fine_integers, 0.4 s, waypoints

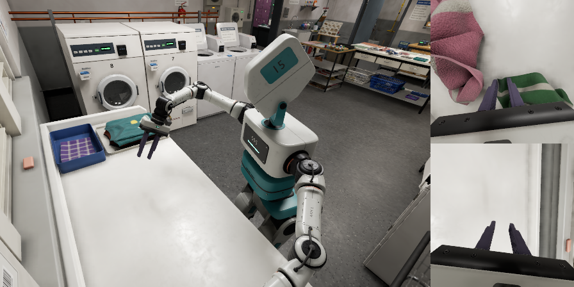R 601 -205 1061, 47 27 -84, 86 6 50, 39. L 528 555 863, -3 0 -100, -100 -3 3, 26. Base. Camera 628 686 1731, -33 -76 -57, -93 36 6
60136,-20534,106118,18797,21454,7948,3895,52837,55496,86307,22379,-21797,-351,2635,0,0,0

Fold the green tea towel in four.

60187,-20470,106084,18798,21457,7934,3895,52282,55589,85866,22383,-21799,-336,1462,-6,4,1
